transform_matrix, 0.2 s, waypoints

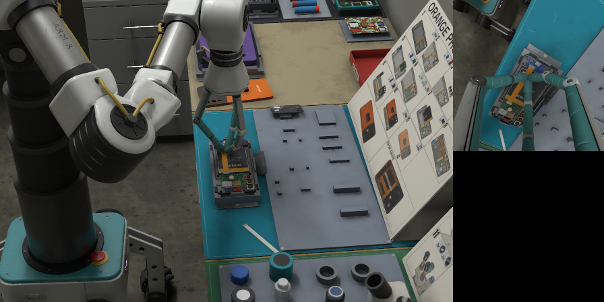R 395 -149 35, 0 0 -100, 100 5 0, 0, tips 0 -10 198, 5 2 199, -4 2 199. Base. Camera 343 -1325 958, 3 78 -62, 100 -5 0
matrix: -0.047 0.999 -0.001 0.395 0.999 0.047 0.004 -0.149 0.004 -0.001 -1.000 0.035; gripper: 0.000; thumb: 0.000 -0.010 0.198; index: 0.005 0.002 0.199; middle: -0.004 0.002 0.199
base: 0.000 0.000 0.000

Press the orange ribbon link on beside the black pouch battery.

matrix: -0.047 0.999 -0.001 0.395 0.999 0.047 0.004 -0.149 0.004 -0.001 -1.000 0.034; thumb: 0.000 -0.010 0.199; index: 0.005 0.003 0.198; middle: -0.004 0.003 0.198
